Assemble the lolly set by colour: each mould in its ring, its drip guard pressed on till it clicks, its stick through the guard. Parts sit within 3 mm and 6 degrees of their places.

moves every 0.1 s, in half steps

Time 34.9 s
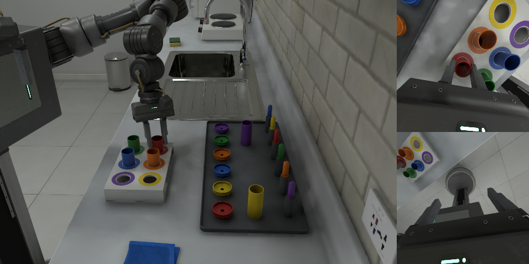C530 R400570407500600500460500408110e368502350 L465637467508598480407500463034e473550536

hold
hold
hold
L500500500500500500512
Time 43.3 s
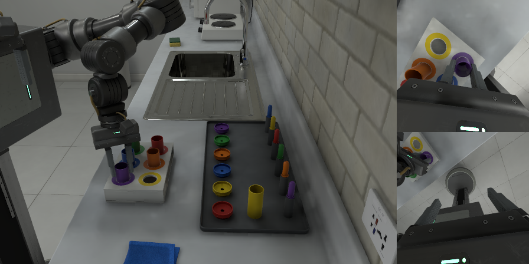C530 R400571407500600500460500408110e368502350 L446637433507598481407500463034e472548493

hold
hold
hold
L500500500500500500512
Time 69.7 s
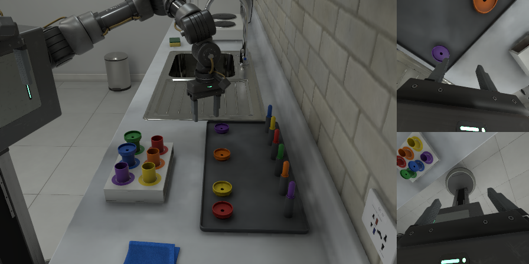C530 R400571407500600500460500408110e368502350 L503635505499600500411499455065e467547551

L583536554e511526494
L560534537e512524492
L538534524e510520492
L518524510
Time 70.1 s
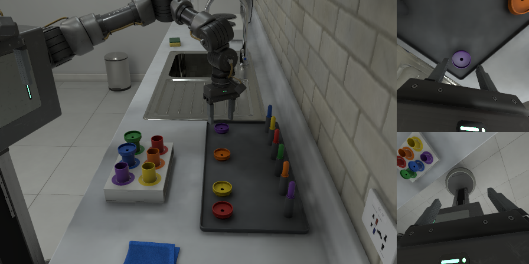C530 R400570407500600500460500408110e368502350 L513642512499600500411499455065e469551550

L506514501
hold
hold
L500500500
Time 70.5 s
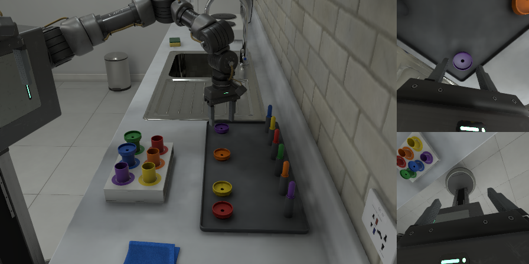C530 R400570407500600500460500408110e368502350 L514643512500600500411500455065e470552549

hold
hold
L500512500
L500524500
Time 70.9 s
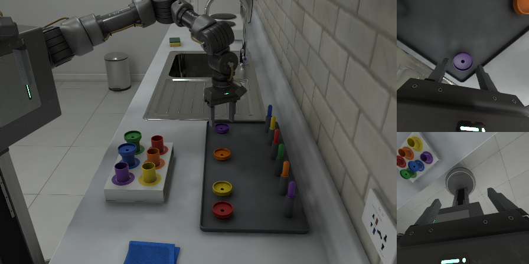C530 R400570407500600500460500408110e368502350 L514644512500600500411500455065e470553549

L500532500e505530507
L500530500500500500460e505532507
L500522500
L500512500
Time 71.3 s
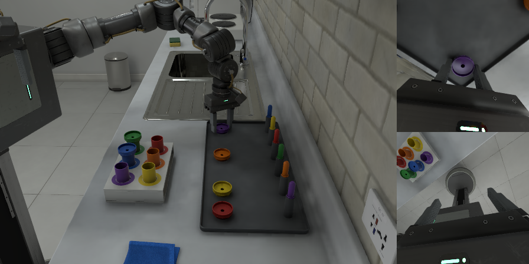C530 R400570407500600500460500408110e368502350 L514650512500600500411500455049e471558550

hold
hold
hold
hold
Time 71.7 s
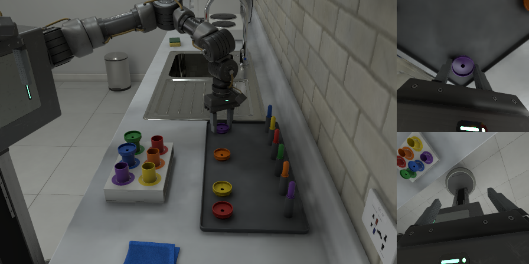C530 R400570407500600500460500408110e368502350 L514650512500600500411500455049e471558550

hold
hold
L498488500
L493468494
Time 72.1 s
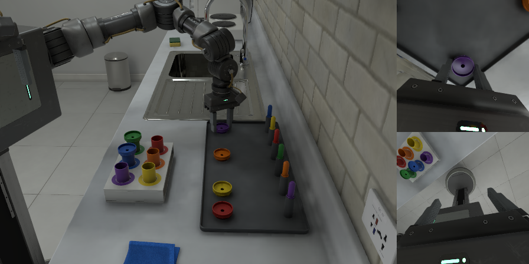C530 R400571407500600500460500408110e368502350 L514649512500600500411500455049e471558550

L476444470
L453430443
L432434422500500500500e495458483
L421446410e500462469
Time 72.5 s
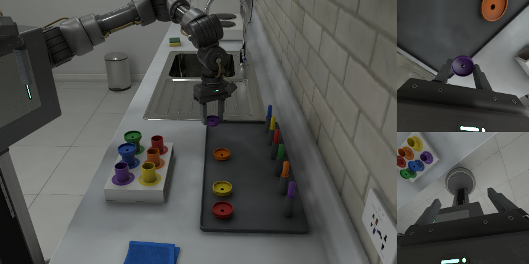C530 R400570407500600500460500408110e368502350 L504636501501600500411501455049e470551549

L416458403e499450455
L415466400e500450443
L413470400e503458437
L413472400e505466429
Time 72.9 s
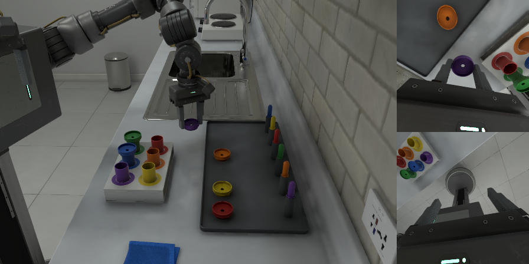C530 R400570407500600500460500408110e368502350 L487629481501600500411501455049e470542538

L413472398
L411476398
L413478398
L413480400e494474403
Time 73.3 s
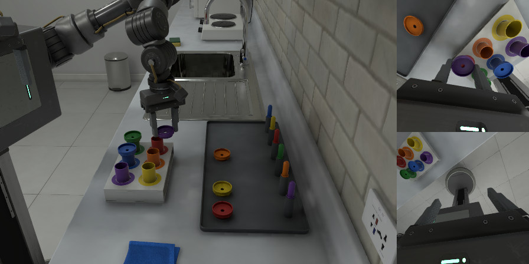C530 R400570407500600500460500408110e368502350 L469624461500600500411501455049e470537521

L411480398e487474395
L413484400e483480396
L416492403e479488395
L424500413
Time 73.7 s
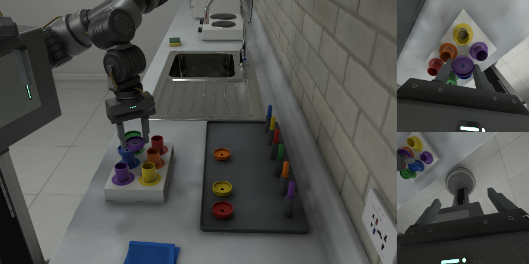C530 R400570407500600500460500408110e368502350 L452622441500600500411501455049e467532500

L444514435
L462524457
L482524480
L495518495
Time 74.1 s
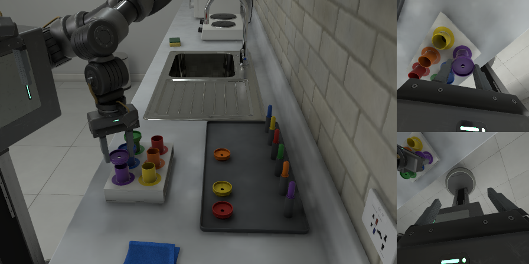C530 R400570407500600500460500408110e368502350 L445626433500600500411500455049e465534487

hold
hold
L500500500
hold
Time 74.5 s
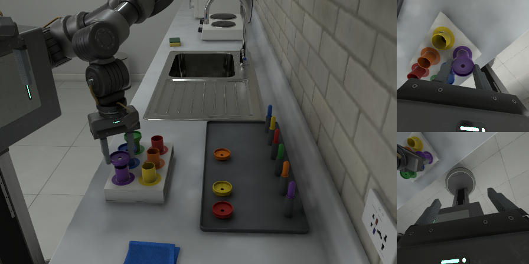C530 R400570407500600500460500408110e368502350 L445627433500600500411500455049e465535487

hold
L500510500
L502520500
L502528500
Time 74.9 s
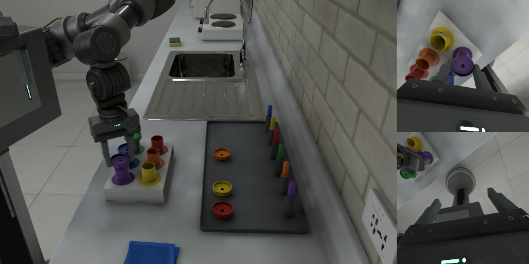C530 R400570407500600500460500408110e368502350 L445629433500600500411500455049e466537487

L500530500
L500528500
L500522502
L500522500
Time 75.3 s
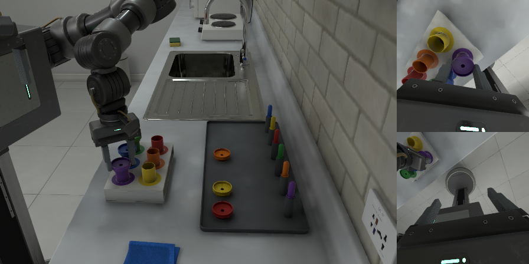C530 R399570407500600500460500408110e368502350 L445632433501600500411501455049e467539486

hold
hold
hold
hold
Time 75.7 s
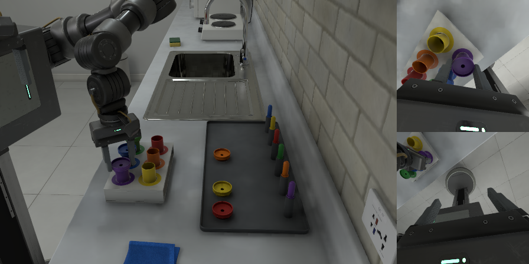C530 R399570407500600500460500408110e369502350 L445632433501600500411500455049e467539486

L500510502
L500504502502500502510
L500502500
hold
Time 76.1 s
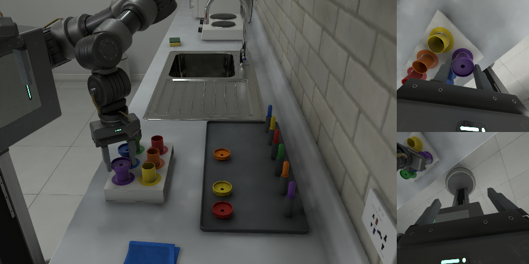C530 R400571407500600500460500408110e368502350 L445632433500600500411500455052e467539486

L500502502500500500500
hold
hold
hold
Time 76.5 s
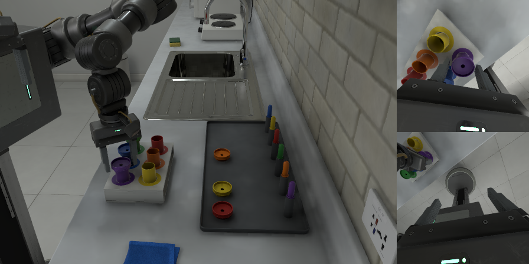C530 R400570407500600500460500408110e368502350 L445632433500600500411500455059e467540486

L500484500
L500468500e490472508
L506462499
L518468500500500500506
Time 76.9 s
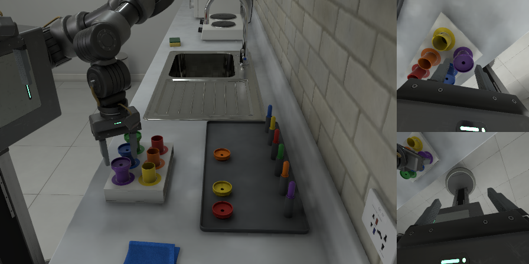C530 R400570407500600500460500408110e368502350 L446626433500600500411500455059e465535487

L551484499
L587498496500498500500
L613510495500496500500
L624516495500494500500e511518506
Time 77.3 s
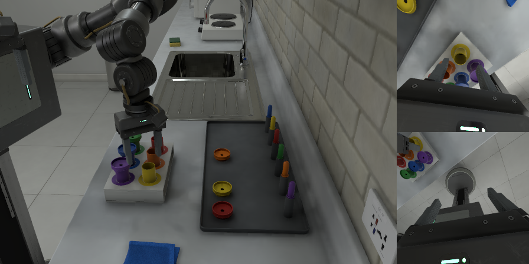C530 R400570407500600500460500408110e368502350 L464626432499600500412499453065e467536491

L628522496500492500500e509522496
L628524496500492498500e507526485
L628526496500492498500e506532473
L626530494498494498500e504538462
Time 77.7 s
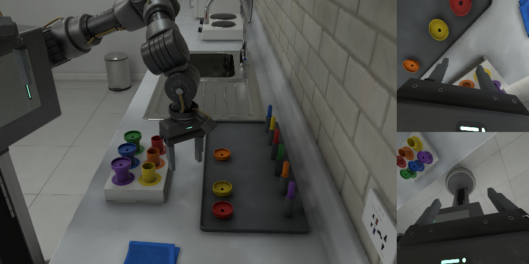C530 R400570407500600500460500408110e368502350 L489631431499600500414499448065e468542488

L618538494498496498500e500544451
L607546496
L578548496
L546546497
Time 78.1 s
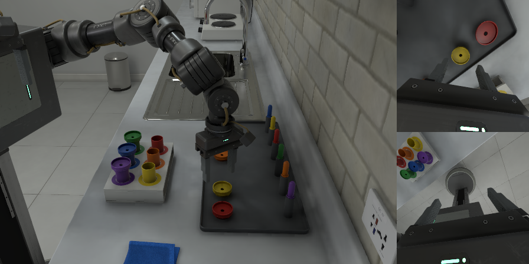C530 R400570407500600500460500408110e368502350 L508640431499600500415499447065e468552478

L519534498e505542485
L506522499
hold
hold
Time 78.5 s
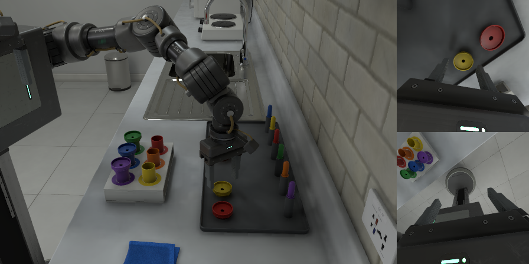C530 R400570407500600500460500408110e368502350 L510644431500600500415500447065e469558476

hold
L498512500
L498522500
L500532500
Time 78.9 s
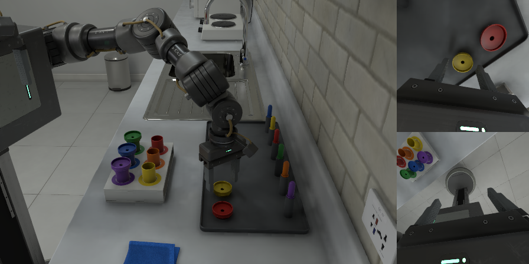C530 R400570407500600500460500408110e368502350 L510646430500600500415500447065e469559476

L500530500500500500460
L500524500
L500514500
L500504500
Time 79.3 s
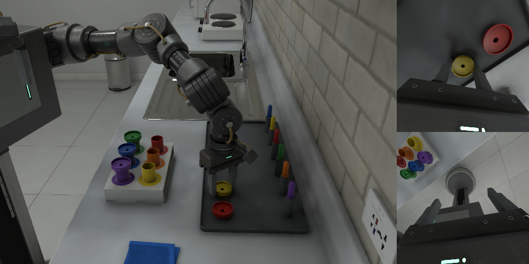C530 R400570407500600500460500408110e368502350 L510650430500600500415500447049e470562476

hold
hold
hold
hold
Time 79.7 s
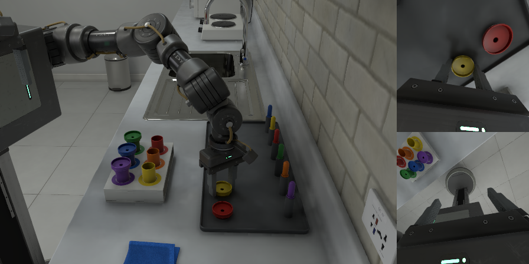C530 R400570407500600500460500408110e368502350 L510650430500600500415500447049e470562476

L498490500
L492474500
L465452501
L432440504
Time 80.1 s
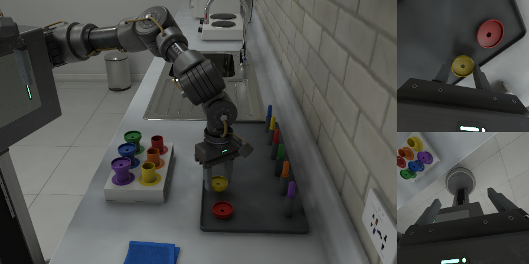C530 R400571407500600500460500408110e368502350 L505644430500600500415500447049e470558478

L403434504e503434554
L387434505e498434551
L378436505e490434539
L378438505e482432529
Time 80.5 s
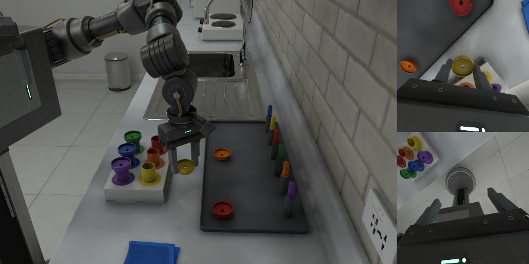C530 R400570407500600500460500408110e368502350 L483631431501600499415501447049e470545489

L385448504e482444519
L397460505e485460511
L423480504
L450500504
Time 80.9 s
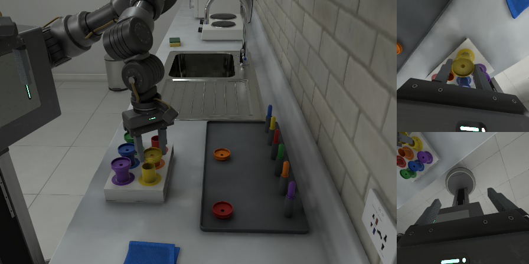C530 R399570407500600500460500408110e369502350 L465624432501600500415500447049e467536491

L475512501
L490514500
L498510500
hold
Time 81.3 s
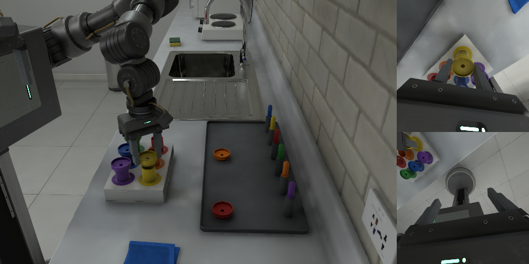C530 R400571407500600500460500408110e369502350 L463627432500600500415500447049e467538491

hold
hold
hold
L500510500
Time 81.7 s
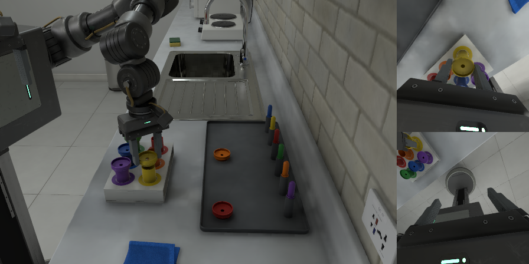C530 R400570407500600500460500408110e368502350 L463627432500600500415500447049e468538491

L500520500
L500528500
L500530500
L500528500
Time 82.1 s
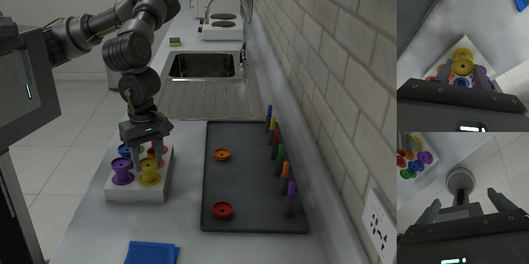C530 R400570407500600500460500408110e368502350 L463632432500600500415500447049e469541490

L500522500
hold
hold
hold
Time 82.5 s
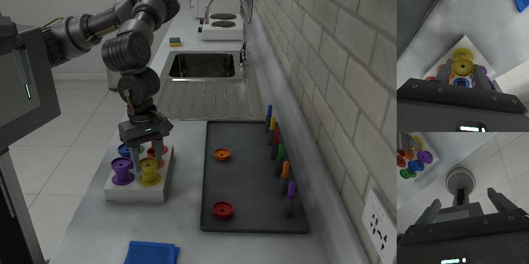C530 R399570407500600500460500408110e369502350 L463632432501600500415500447049e469541490

L500510500
L500502500502500502510
L500500500
hold
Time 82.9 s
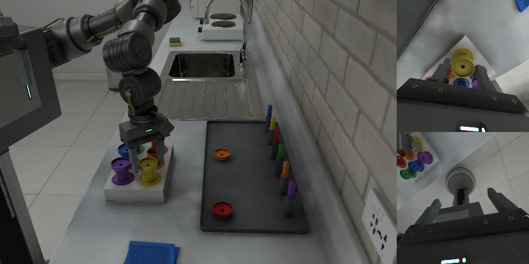C530 R400571407500600500460500408110e368502350 L463632432500600500415500447059e469542490

hold
hold
hold
hold
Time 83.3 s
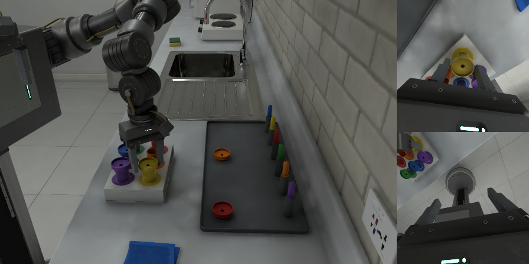C530 R400570407500600500460500408110e368502350 L463632432500600500415500447059e469541490

L500484500
L500470498
L507462497
L516468491498500498506e488476499
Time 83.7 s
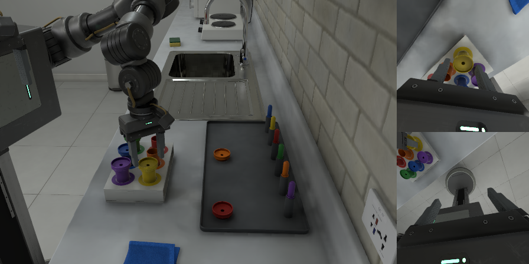C530 R400570407500600500460500408110e368502350 L464626432500600500415500447059e468539490

L546486477496500497500e492490490
L575506463493500496500e500510482
L600524451489500494500e506530479
L609534447484500490500e509538477
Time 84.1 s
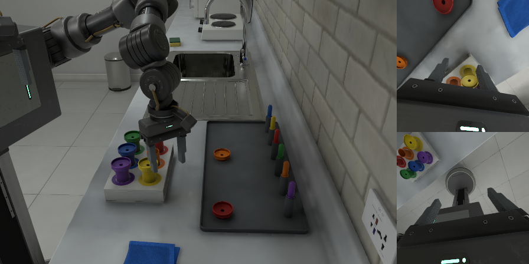C530 R400571407500600500460500408110e368502350 L479628424503600494415499447065e467539487

L614540444482500488500
L614538444482500486500
L605540448486500489500
L593542454489500492500
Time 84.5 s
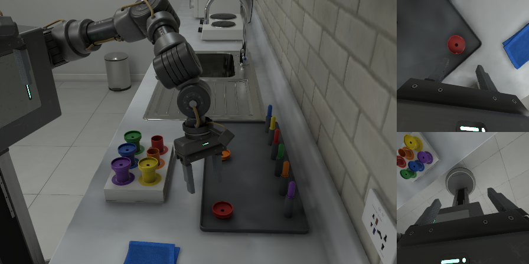C530 R400570407500600500460500408110e368502350 L501636414510598484415500447065e469549480

L571544464
L546542477
L520532490
L507518497
